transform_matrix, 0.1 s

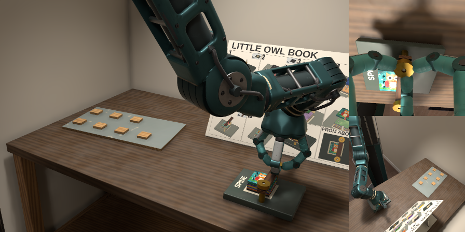R 502 53 900, -4 -2 -100, 4 -100 2, 20, tips 0 -24 136, 15 8 136, -12 7 135. Base. Camera -89 -414 1330, 51 77 -39, 84 -55 2
matrix: 0.999 0.035 -0.040 0.502 0.035 -0.999 -0.021 0.053 -0.041 0.020 -0.999 0.900; gripper: 0.020; thumb: 0.000 -0.024 0.136; index: 0.015 0.008 0.136; middle: -0.012 0.007 0.135
base: 0.000 0.000 0.000

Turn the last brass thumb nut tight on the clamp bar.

matrix: 0.999 0.022 -0.037 0.503 0.021 -1.000 -0.022 0.054 -0.038 0.021 -0.999 0.899; gripper: 0.021; middle: -0.013 0.007 0.135
